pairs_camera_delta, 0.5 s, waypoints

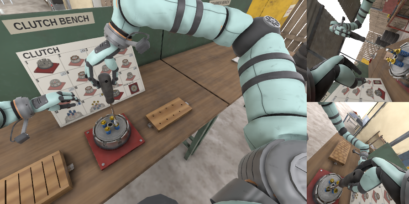R -136 -55 374, -5 70 71, -96 15 -22, 29, tips 13 17 105, 20 58 105, 6 58 106. L -284 2 478, 38 8 92, -73 63 25, 5, tips 13 -27 105, 13 -52 106, 6 -37 62. Base. Head -29 41. Camera 551, 5 -70 -71

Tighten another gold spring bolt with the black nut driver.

R: position x=+0 y=-4 z=-4 rotation rx=+0.0 ry=+0.2 rz=+0.1 grip=-18 thumb thumb_x=+3 thumb_y=+36 thumb_z=-14 index index_x=-2 index_y=-18 index_z=-6 middle middle_x=-1 middle_y=-17 middle_z=-8 | L: position x=-1 y=+0 z=+0 grip=+1 thumb thumb_x=+0 thumb_y=+0 thumb_z=+0 index index_x=+0 index_y=+0 index_z=+0 middle middle_x=+0 middle_y=+0 middle_z=+0 | base forward=+0 left=+0 turn_left=+0.0
